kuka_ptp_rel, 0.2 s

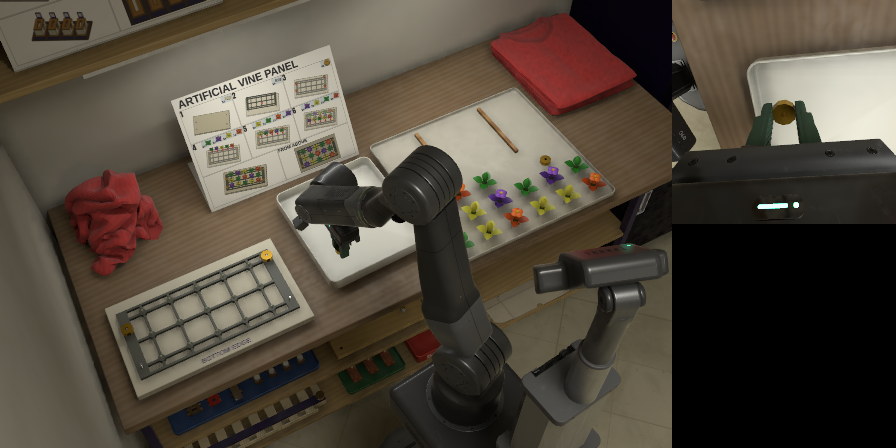R joints -16 26 100 -1 54 -70, 469 45 87, 0 -1 -100, 100 -7 0, 25. Torso joints 411. Base. Camera -438 561 1520, 53 -30 -79, -55 -84 -5

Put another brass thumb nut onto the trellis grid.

PTP_REL {A1 -6.05, A2 1.11, A3 -1.82, A4 0.30, A5 0.55, A6 -4.67}
GRIP(19.9)
